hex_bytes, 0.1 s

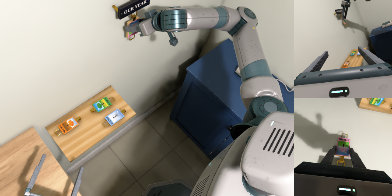R 21 760 762, -49 68 54, -74 -1 -67, 57. L -216 926 231, 19 7 98, 91 37 -20, 128. Base. Camera 2062, 8 87 49, 100 -9 0

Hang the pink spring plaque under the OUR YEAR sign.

8068018008008008006CB800800800800800800000800800800
